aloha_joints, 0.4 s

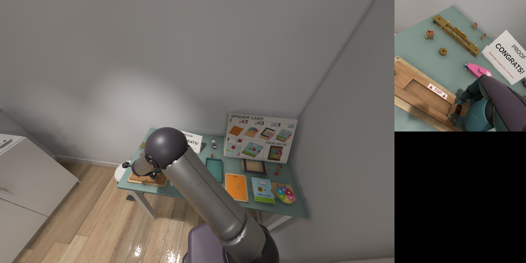R joints -51 51 1 92 -50 34 104, 438 384 54, -16 3 -99, 97 -19 -16, 7, tips 15 32 124, 15 62 126, 6 45 62, -10 43 55, -22 42 51. Torso joints 720. Base. Head -2 44. Camera 24 153 809, 72 -3 -70, -4 -100 0
[-0.897, 0.887, 0.019, 1.604, -0.865, 0.594, 1.819, 0.07, 0.015, 0.032, 0.124, 0.015, 0.062, 0.126, 0.006, 0.045, 0.062, -0.010, 0.043, 0.055, -0.022, 0.042, 0.051, 0.720, 0.000, 0.000, 0.000, -0.039, 0.770]

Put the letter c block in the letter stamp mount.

[-0.934, 0.904, -0.019, 1.606, -0.893, 0.586, 1.871, 0.00, 0.016, 0.043, 0.121, 0.017, 0.052, 0.122, 0.006, 0.045, 0.062, -0.010, 0.043, 0.056, -0.022, 0.042, 0.051, 0.720, 0.000, 0.000, 0.000, -0.039, 0.770]
